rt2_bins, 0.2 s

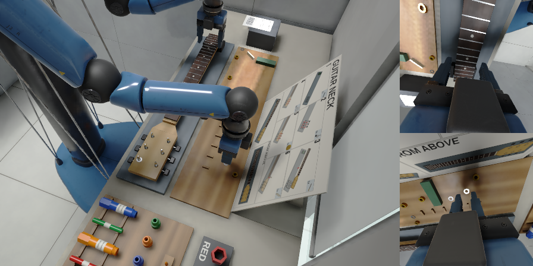R 595 -120 55, -1 0 -100, -1 -100 0, 23. L 393 320 80, 0 0 -100, -100 1 0, 68. Base. Camera 631 -537 742, -16 55 -82, 94 33 3

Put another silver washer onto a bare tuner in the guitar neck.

0 128 128 122 128 128 128 192 128 128 128 128 128 128 71 128 128 128
